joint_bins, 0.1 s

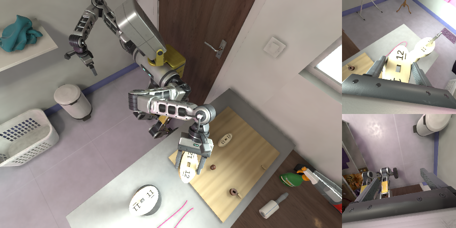R joints -11 112 19 124 -68 84 -142, 328 -332 962, 0 0 -100, 0 -100 0, 110. L joints 119 -5 56 102 95 100 -66, 330 538 1214, 57 41 -71, 58 -82 0, 70. Torso joints 326. Base. Camera 477 542 1827, -35 -30 -89, -75 66 8

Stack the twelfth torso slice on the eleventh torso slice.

128 129 129 128 129 128 128 255 135 130 138 108 132 129 129 139 127 128 128 128
